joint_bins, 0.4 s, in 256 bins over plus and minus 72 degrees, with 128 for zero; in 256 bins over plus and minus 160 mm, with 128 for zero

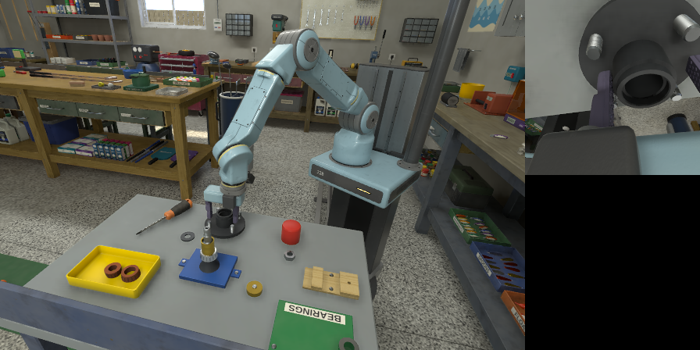R joints 7 51 7 91 -20 43 -40, 629 -31 37, 1 0 -100, 54 -84 0, 66. Torso joints 577. Camera 1024 470 505, -63 -63 -46, -72 70 3

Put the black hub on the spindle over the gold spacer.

128 128 128 128 128 128 128 91 128
